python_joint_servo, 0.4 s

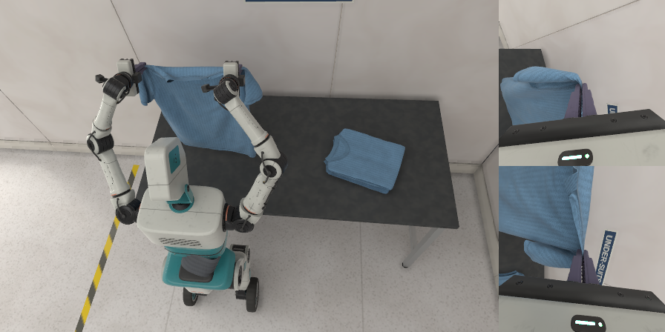R joints 161 27 -105 66 -79 83 -53, 524 -204 1490, 88 -1 -47, 47 -1 88, 3. L joints 136 21 -57 64 -116 106 124, 528 186 1490, 88 0 -47, 47 0 88, 4. Torso joints 314. Base. Camera -527 -461 2553, 50 14 -86, 11 -99 -9
right.servo_j([2.805, 0.470, -1.839, 1.146, -1.374, 1.452, -0.920])
right.gripper.move(0.003)
left.servo_j([2.371, 0.366, -1.000, 1.112, -2.030, 1.852, 2.173])
left.gripper.move(0.004)
torso.move(0.314)
base.move(0.000, 0.000, 0.000)

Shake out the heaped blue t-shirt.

right.servo_j([2.767, 0.413, -1.610, 0.974, -1.543, 1.553, -1.012])
right.gripper.move(0.006)
left.servo_j([2.494, 0.308, -0.995, 0.958, -2.065, 1.807, 2.085])
left.gripper.move(0.005)
